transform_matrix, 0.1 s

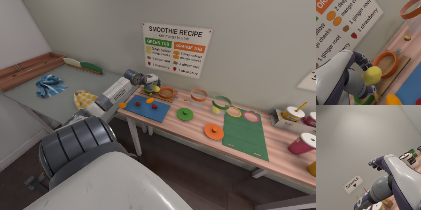R 460 -389 355, 71 70 -2, 66 -66 36, 96, tips 15 -12 123, 21 106 124, 4 106 125, -13 107 122, -28 104 102. L 533 563 100, 31 10 -94, -95 -2 -31, 40, tips 15 -18 124, 24 -74 125, 6 -73 125, -10 -41 57, -21 -40 52. Base. Head 48 45. Camera 104 60 598, 47 53 -71, 74 -67 0
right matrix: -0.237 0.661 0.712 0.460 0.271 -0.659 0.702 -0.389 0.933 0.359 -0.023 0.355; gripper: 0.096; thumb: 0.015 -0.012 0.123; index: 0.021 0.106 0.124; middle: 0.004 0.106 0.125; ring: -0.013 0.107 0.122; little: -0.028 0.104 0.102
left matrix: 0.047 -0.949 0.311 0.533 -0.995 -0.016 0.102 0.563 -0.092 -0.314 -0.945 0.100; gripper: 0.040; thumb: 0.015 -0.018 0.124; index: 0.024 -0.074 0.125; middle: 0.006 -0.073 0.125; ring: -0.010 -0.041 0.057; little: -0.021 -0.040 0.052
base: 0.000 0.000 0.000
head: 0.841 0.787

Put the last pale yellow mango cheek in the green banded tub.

right matrix: -0.237 0.661 0.712 0.460 0.270 -0.659 0.702 -0.389 0.933 0.359 -0.023 0.355
left matrix: 0.031 -0.944 0.329 0.560 -0.992 0.011 0.126 0.518 -0.123 -0.330 -0.936 0.110; gripper: 0.025; thumb: 0.016 -0.029 0.123; index: 0.024 -0.066 0.124; middle: 0.006 -0.069 0.124; little: -0.021 -0.041 0.051
